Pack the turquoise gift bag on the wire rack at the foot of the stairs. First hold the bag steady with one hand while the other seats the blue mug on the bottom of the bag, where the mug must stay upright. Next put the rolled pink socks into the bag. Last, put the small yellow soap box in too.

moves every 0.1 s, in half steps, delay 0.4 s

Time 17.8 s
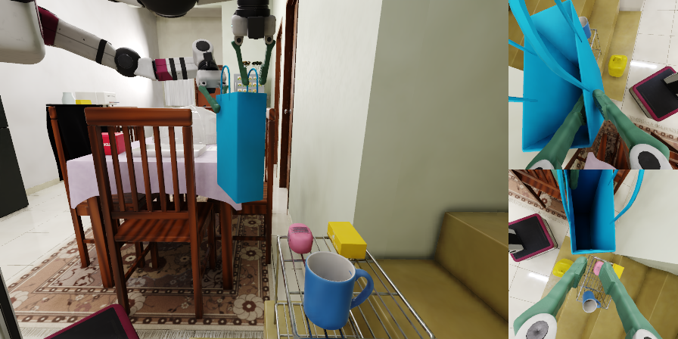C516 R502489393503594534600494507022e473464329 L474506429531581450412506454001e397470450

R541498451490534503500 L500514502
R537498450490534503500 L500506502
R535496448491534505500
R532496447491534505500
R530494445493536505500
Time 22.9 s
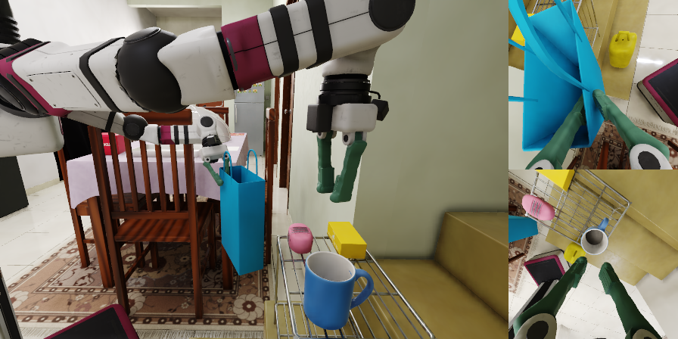C516 R530536333500600500527500404022e473493321 L475565430533581450411508454001e397520450

R500542500e500542498 L500540500e500542500
R498540500e500542498 L500540500e500542500
R498538500e500540500 L500538500e500542500
R500532498e500538500 L498532502e498542500
R500526500e500532502 L498526502e500538500
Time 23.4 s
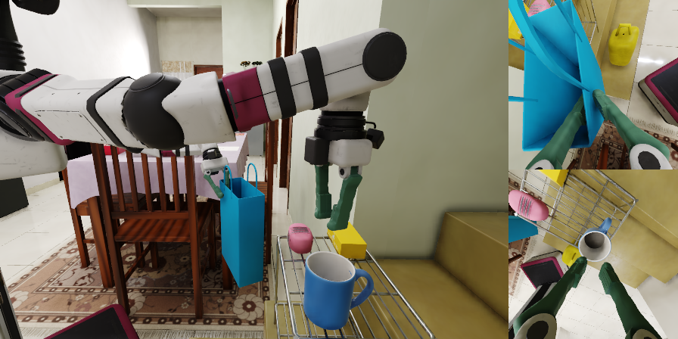C516 R530547333500600500527500404022e473504321 L475576430533581451411508454001e397532450

R498518500e500522502 L500518500e500526500
R498508500 L500508500500502498500
hold
hold
hold
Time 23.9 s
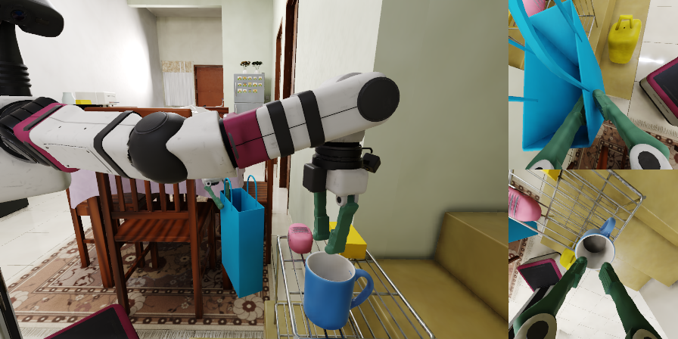C516 R530556333500600500527500404022e473515321 L474585430533581451411508454001e397543450

hold
R502508502500498500500
R504516501500496500500
R507526503500496500500
R507534503500496500500
R502534502
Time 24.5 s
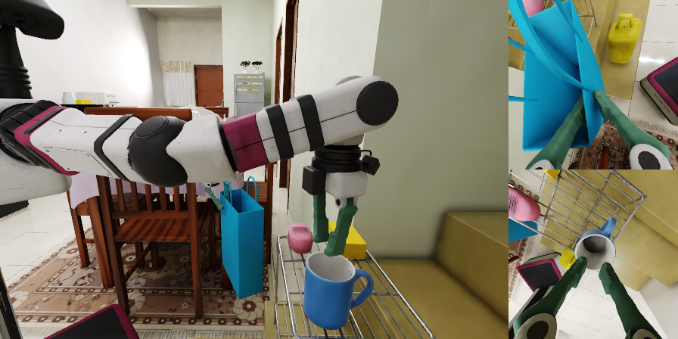C516 R529557333500600500527500404022e473516321 L474586430533580450411508455001e397544450

R500530502500498498500
R500524500
R500514500500500500533
R500506500
hold
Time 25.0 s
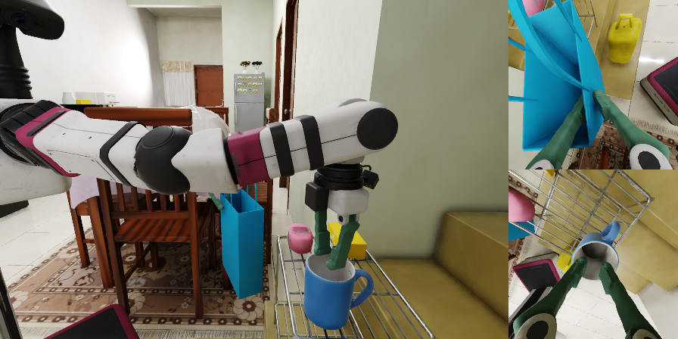C516 R531565333500600500530500405022e473521322 L474586430533580450411508455001e397544450

hold
hold
hold
hold
hold
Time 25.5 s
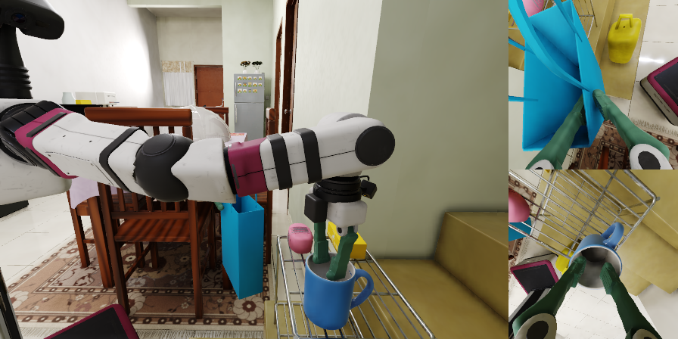C516 R531567333500600500530500405029e473521322 L474586430533580450411508455001e397544450

hold
hold
hold
hold
hold
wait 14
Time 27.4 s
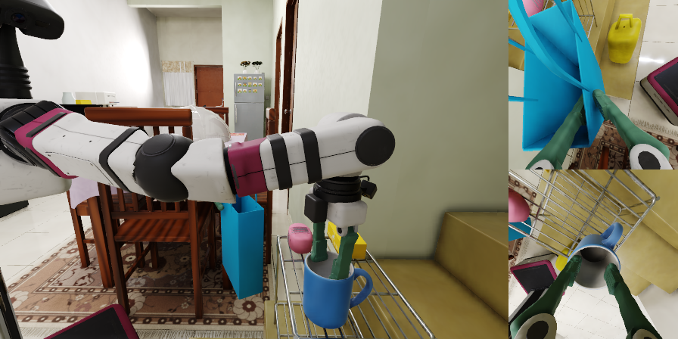C516 R531567333500600500530500405039e473521322 L474586430533580450411508455001e397544450

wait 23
R498498500
R498494500
R500486500
R500476500
R498470500
R498472500
R498480500
hold
hold
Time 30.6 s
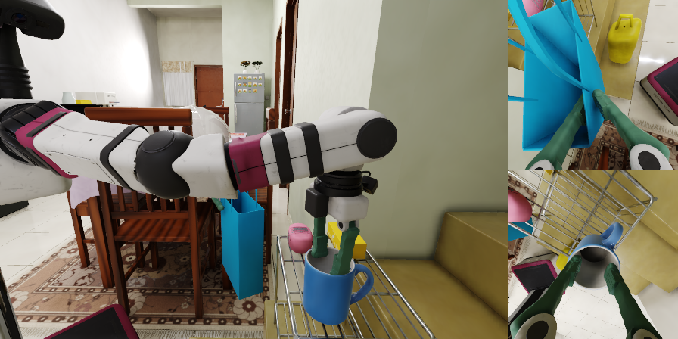C516 R531564333500600500530500405039e473520322 L475586430533580450411508455001e397544450

hold
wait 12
R499492508502494500500
R499486518504488499500
R497482531506480497500
R494480539508474497500
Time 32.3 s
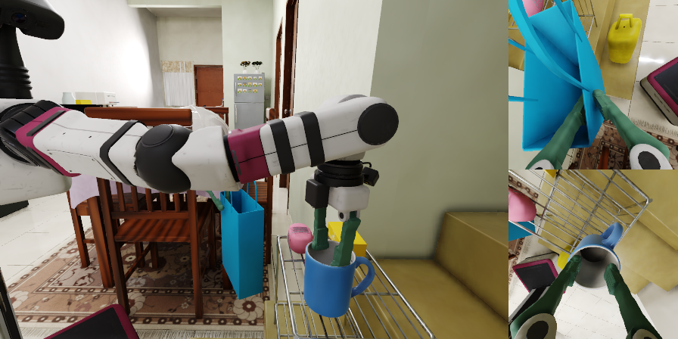C516 R531562333500600500530500405039e474519322 L475586430533580450411508455001e397544450

R493480544510470498500
R493480550512468498500
R491480550512466496500
R489482548512466496500
R487482547512468496500
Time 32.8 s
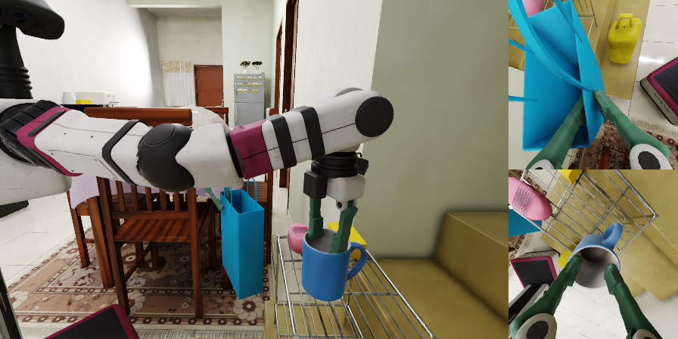C516 R531559339501600504543504410039e474518323 L475586430533580450411508455001e397544450

R487482547512468496500
R485484547512466496500
R485486545512466496500
R482486543512468496500
R480486543512468496500
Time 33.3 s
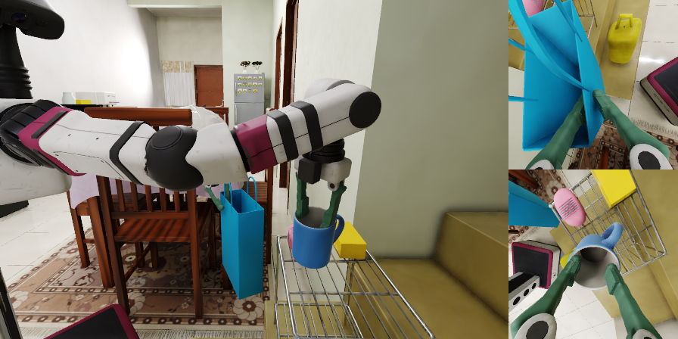C516 R528554353500599515569511429039e475519325 L475586430533580450411508455001e397544450

R478486544511468494500
R478486544511466494500
R478488540514466496500
R475490538514468496500
R475492538511468494500
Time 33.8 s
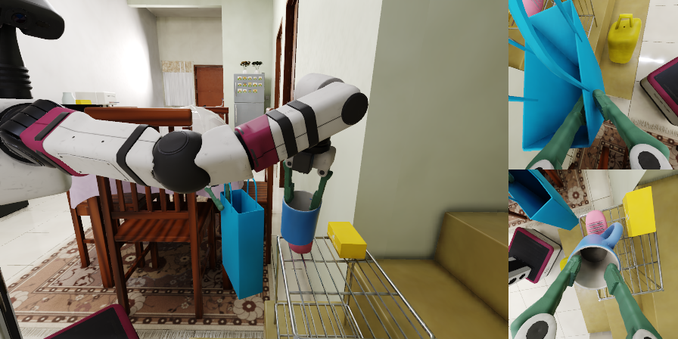C516 R524551365497597525589514456039e476521328 L475586430533580450411508455001e397544450

R473490538511468494500
R471490537513468494500
R471492535513468494500
R471494533513468494500
R471496533513468494500
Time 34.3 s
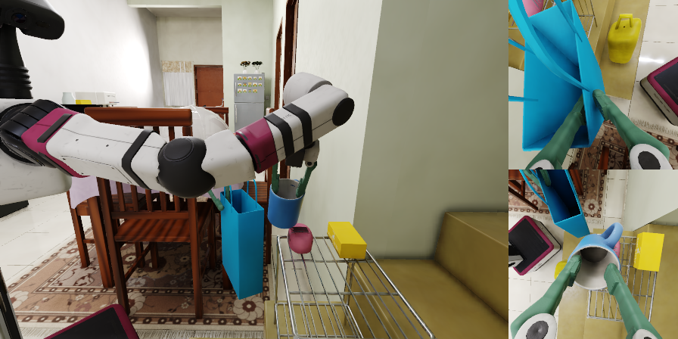C516 R518549376493594534598512487039e476523330 L475586430533580450411508455001e397544450

R469498533513468494500
R467500533513470494500
R466502542510476497500
R467506552506484497500
R467506564502492498500
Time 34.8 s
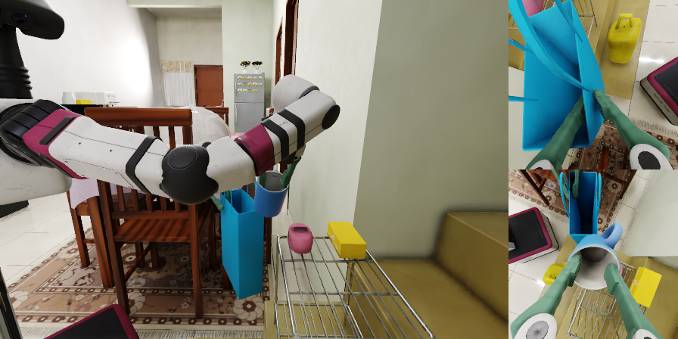C516 R510548386486590542598506519039e476527332 L475586430533580450411508455001e397544450

R468510568
R473520559498500498500
R481532545495500497500
R487544532495500497500
R489552522493500497500
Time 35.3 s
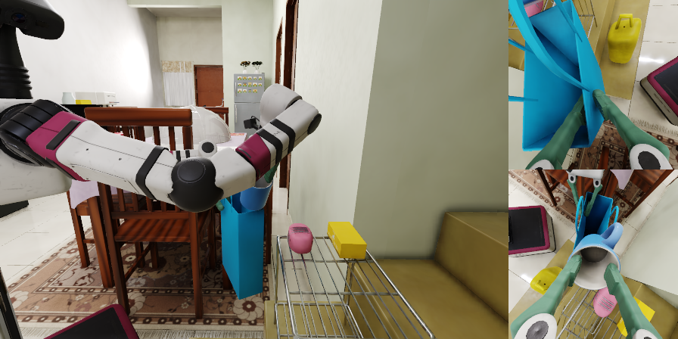C516 R501550399481588544592500538039e477533338 L475586430533580450411508455001e397544450

R492554515493500497500
R492552515493500497500
R494548515493500497500
R494544511495500497500
R493540509496500499500
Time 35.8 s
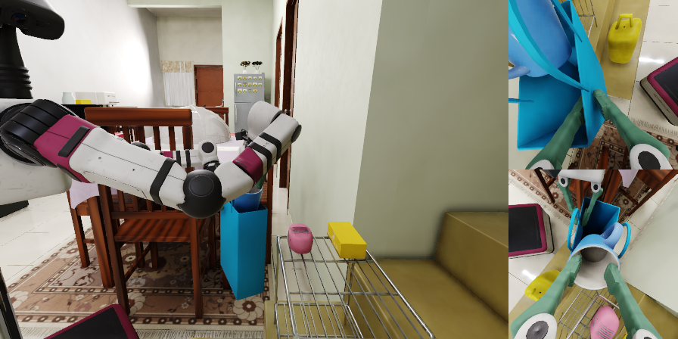C516 R496560411484591539592500538039e476541348 L475586430533580450411508455002e397544450

R495538509496500499500
R495540509496500499500
R495538509495500497500
R497534507493500495500
R497530505489500496500
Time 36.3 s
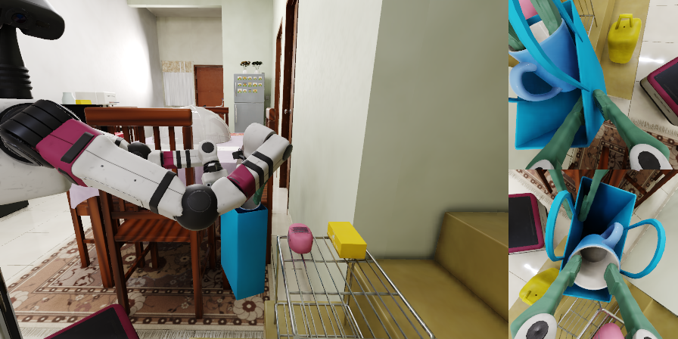C516 R494574415486593533592500539039e472549352 L475586430533580450411508455002e397544450

R496526503487500496500
R499522504487500494500
R500518502487500492500
R498518502487500494500
R498512502489500496500
